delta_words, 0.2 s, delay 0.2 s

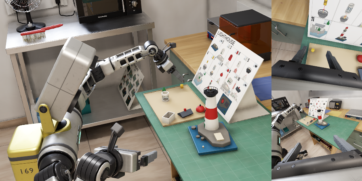R -74 648 893, 39 42 82, 91 -5 -41, 110. L 123 845 1758, 59 80 12, 20 0 -98, 67. Base. Camera 927, -5 46 89, 99 10 0

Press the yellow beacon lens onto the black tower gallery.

R right 0 L left 3 down 9 away 11 ccw 2 B500500500
